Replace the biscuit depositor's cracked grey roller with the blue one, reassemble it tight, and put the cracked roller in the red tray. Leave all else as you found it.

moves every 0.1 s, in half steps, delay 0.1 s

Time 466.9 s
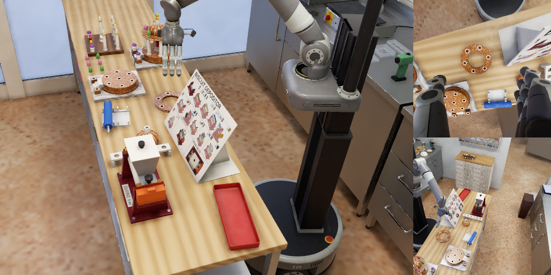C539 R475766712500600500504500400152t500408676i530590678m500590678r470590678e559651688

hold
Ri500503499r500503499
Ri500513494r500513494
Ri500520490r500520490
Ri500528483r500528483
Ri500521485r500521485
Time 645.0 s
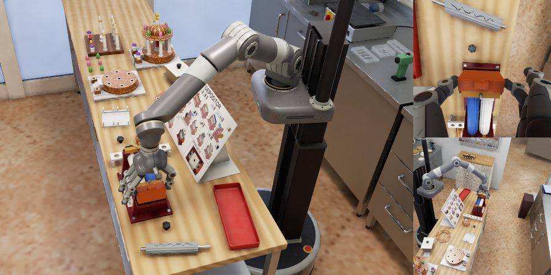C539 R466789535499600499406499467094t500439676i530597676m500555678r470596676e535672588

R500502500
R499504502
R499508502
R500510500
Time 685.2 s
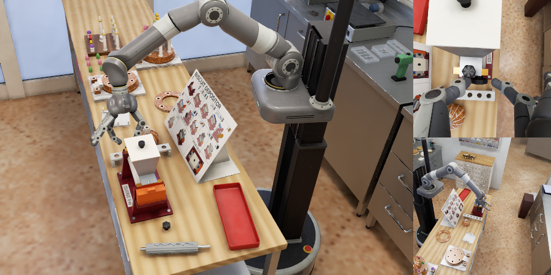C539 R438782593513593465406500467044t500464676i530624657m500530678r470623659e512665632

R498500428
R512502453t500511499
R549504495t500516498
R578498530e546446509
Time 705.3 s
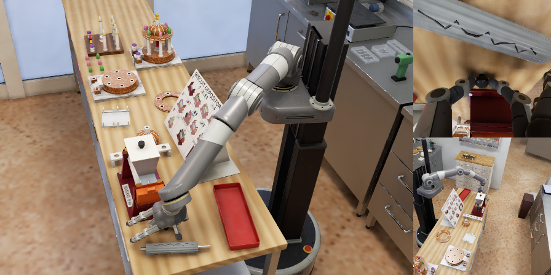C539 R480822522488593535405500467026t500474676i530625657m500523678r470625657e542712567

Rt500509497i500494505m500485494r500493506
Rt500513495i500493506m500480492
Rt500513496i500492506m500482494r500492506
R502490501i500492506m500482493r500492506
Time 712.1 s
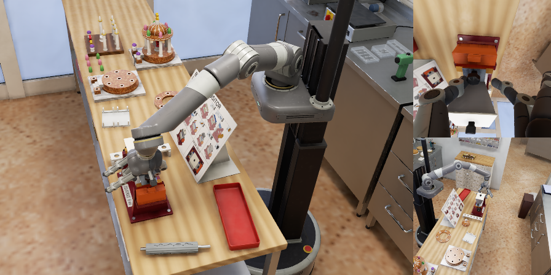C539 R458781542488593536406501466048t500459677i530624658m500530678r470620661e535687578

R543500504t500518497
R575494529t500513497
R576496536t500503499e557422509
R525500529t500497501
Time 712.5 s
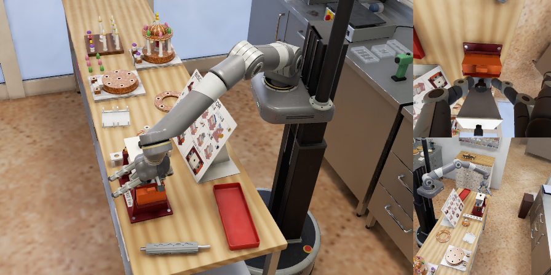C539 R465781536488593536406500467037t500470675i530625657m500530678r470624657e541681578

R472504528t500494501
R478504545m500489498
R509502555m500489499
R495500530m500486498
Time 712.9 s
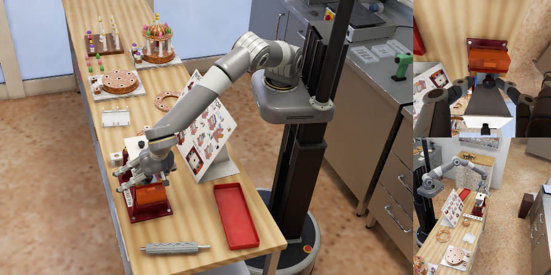C539 R467781544487593535406500466047t500469676i530625657m500539679r470624658e544675580

R451500498m500483497
R421504476m500488497
R424504469m500499500
R479500472m500505501
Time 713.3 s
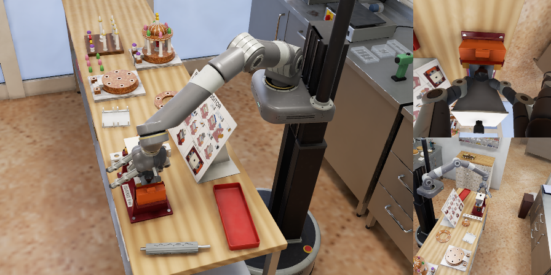C539 R461781546488593535406500467035t500468676i530625657m500526677r470624658e538681580

R527498468t500506499
R524500449t500509499m500504501
R494500438t500511499
R506500462t500516498
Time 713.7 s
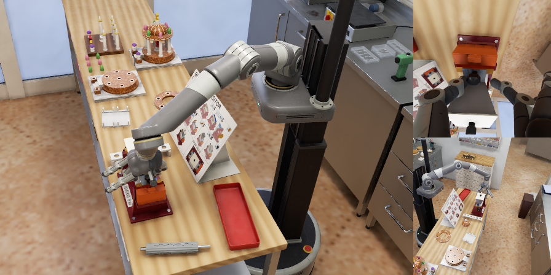C539 R459781540488593536406501467049t500457677i530625657m500529678r470624658e536686578

R540500501t500519497m500501500
R572496526t500514497
R578496537t500504499
R530500529t500496500
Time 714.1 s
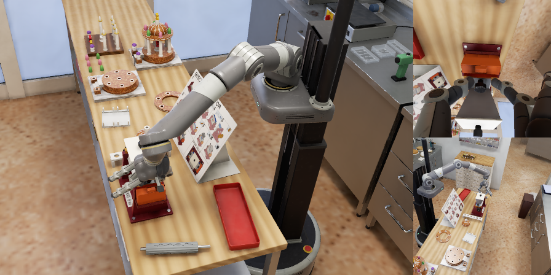C539 R467781537488593536406500467035t500472675i530625657m500530678r470624658e541682577

R475502527t500494501
R476502544m500489499
R507502559m500489499
R497500535m500486498
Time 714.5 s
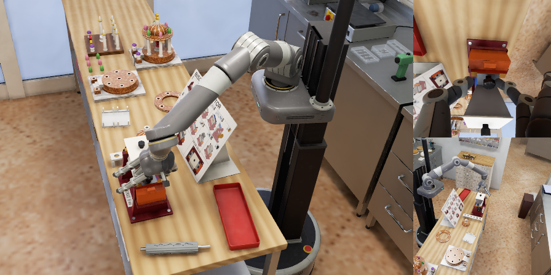C539 R468781541487593535406499466045t500469675i530625657m500538679r470624658e543675580

R458500503m500483497
R450502489m500487497
R475502497m500498499
Rm500504501
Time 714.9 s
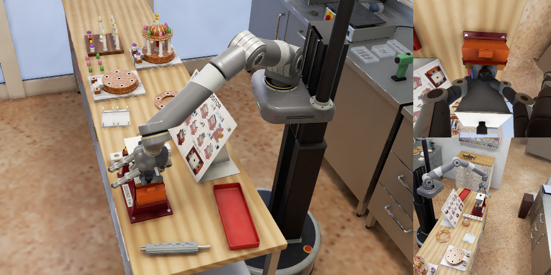C539 R462781547488593536405500467034t500468676i530625657m500525677r470624658e540677581

Rm500506501
Rm500505501
R498502499
R498500499
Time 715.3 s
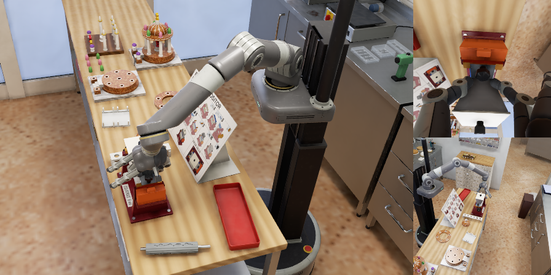C539 R462781547488593535405500467038t500468676i530625657m500529678r470624658e539678581

R498500499
R498502499
R498502499
hold
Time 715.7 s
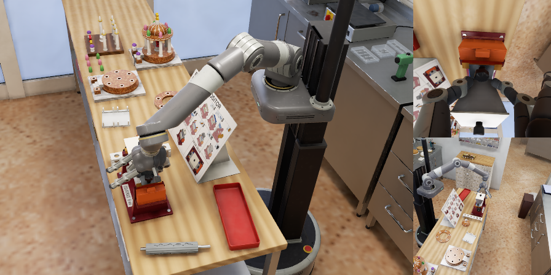C539 R461781547488593536405500467039t500468676i530625657m500530678r470624658e539678581

hold
R468500483
R443500469
R481504471
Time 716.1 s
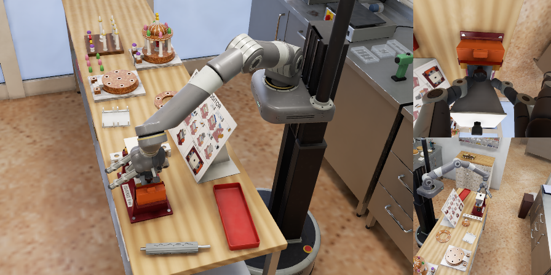C539 R459781545488593535406500467039t500468676i530625657m500530678r470624658e537681580

R526502465497500501500t500507499
R520504448t500510498
R495502436t500512498
R507502464t500517497
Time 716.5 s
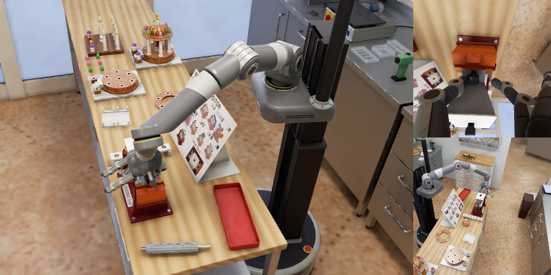C539 R458781542488593535406501467049t500458677i530625657m500530678r470624658e535687578

R543502504t500520497
R575496529t500514497
R575496538t500504499
R525500529t500496501
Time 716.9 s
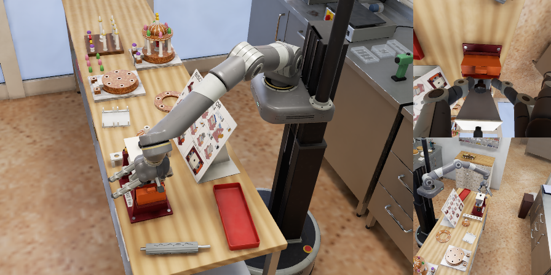C539 R467782537488593535405500467034t500473675i530625657m500530678r470624658e541682577

R472502528t500493502
R476502544m500492499
R507502559m500491500
R493500534m500488499
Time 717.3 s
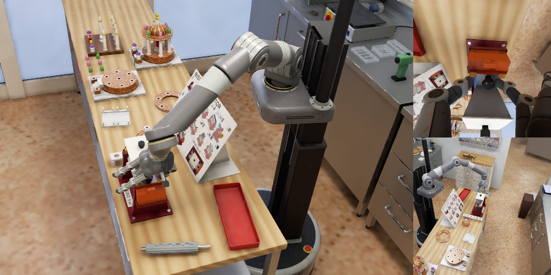C539 R467782543487593535406499466046t500469676i530625657m500538679r470624658e543675580

R451500500t500499500m500485498
R420504475m500489498
R424504469m500499500
R479500472m500504500
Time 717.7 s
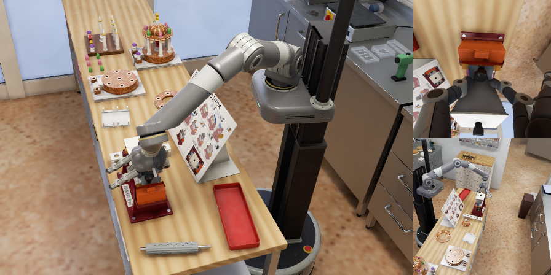C539 R461781546488593535405500467036t500468676i530625657m500527678r470624658e537681580

R527498468t500507499
R522500449t500510498
R492498439t500511498
R505500465t500516497e512526481
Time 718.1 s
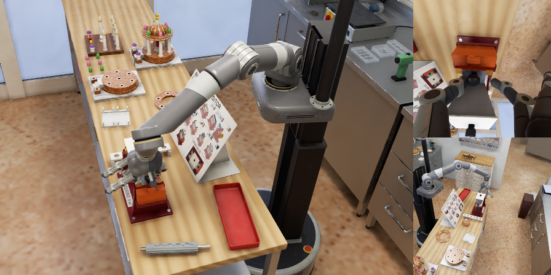C539 R458782541488593535406501467047t500459677i530625657m500529678r470624658e536687578

R543500504t500519496
R575496529t500515497
R576494536t500505499
R525500529t500497501
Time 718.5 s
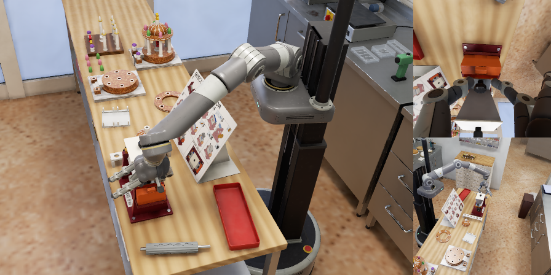C539 R464782536488593535405500467036t500471675i530625657m500530678r470624658e543682576

R473502526t500494501
R478502545t500494501m500491499
R508502557t500496501m500491499
R494500532m500488499
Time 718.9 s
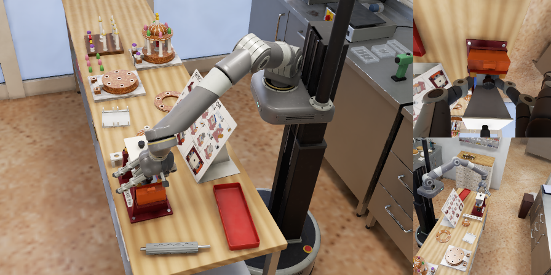C539 R467782543487593535406499466045t500470675i530625657m500538679r470624658e544676579

R451500498m500485498
R420502475m500488498
R424504469m500499500
R479502472m500504500
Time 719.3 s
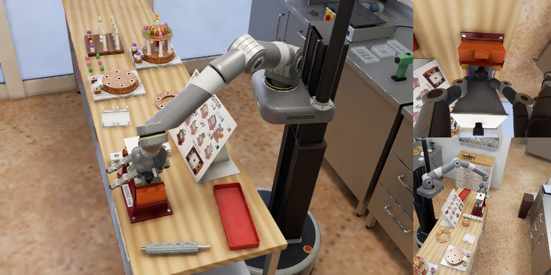C539 R459782545488593535405500467035t500467676i530625657m500526677r470624658e538682579

R527500468t500507499
R521502450t500511498m500504500
R492500439t500512498
R504500463t500516497
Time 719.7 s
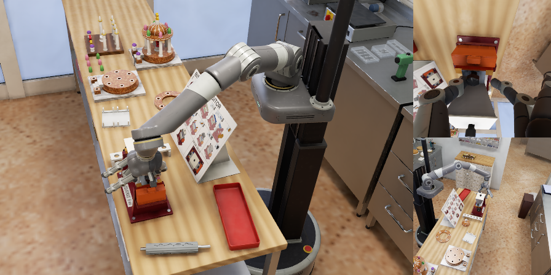C539 R459782540488593535406501467050t500456677i530625657m500529678r470624658e536687577

R535500503t500520497
R539496528t500516497
R515496534t500509498
R497502525t500497500
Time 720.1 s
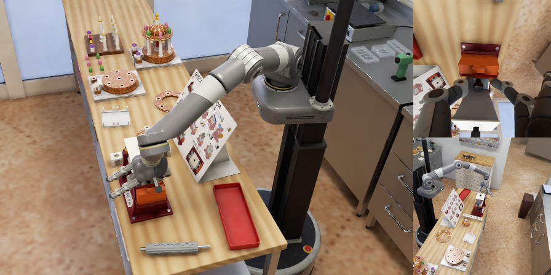C539 R463782536488593535405500467037t500471675i530625657m500531678r470624658e540685576

R492502516t500493501
R494500510t500493502
Rt500495501
hold
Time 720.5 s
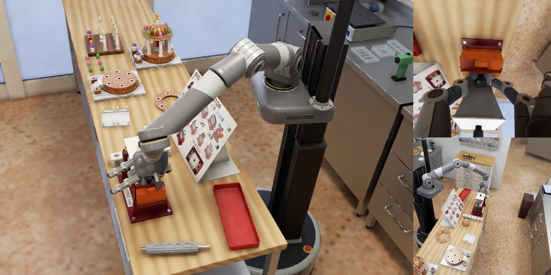C539 R463782541488593535405500468038t500469675i530625657m500531678r470624658e540682578

Rt500499500
hold
hold
R501498503
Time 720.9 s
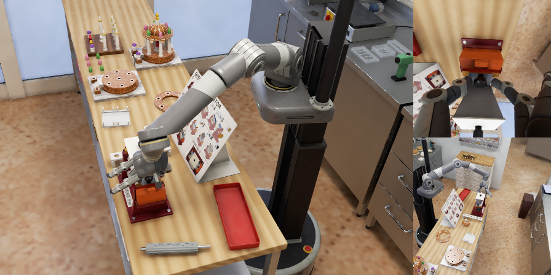C539 R463782541488593535405500467041t500467676i530625657m500531678r470624658e540682578

R504498501
hold
hold
R499500502
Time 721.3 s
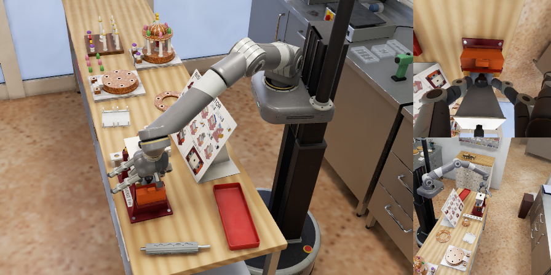C539 R463782541488593535405500467041t500467676i530625657m500531678r470624658e541681578

hold
R496498511
R490498531
R474500529
R448500497
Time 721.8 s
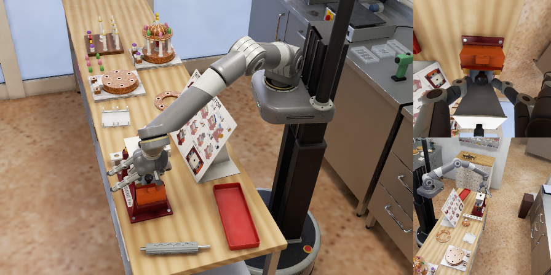C539 R462782544488593535405500467041t500467676i530625657m500531678r470624658e540680579

R455500472
R507504471t500502500
R530502460t500508499
R508502441t500510499
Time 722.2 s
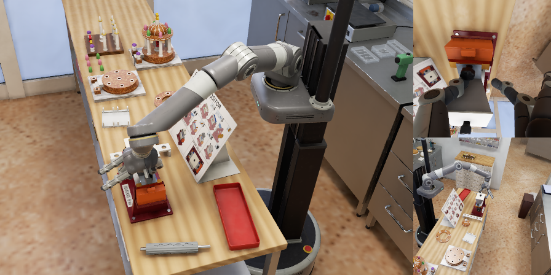C539 R456781544488593536406501467048t500460677i530625657m500531678r470624658e536685579

R498502445t500513498
R523502479t500519497
R557502513t500519496
R578496530t500512497
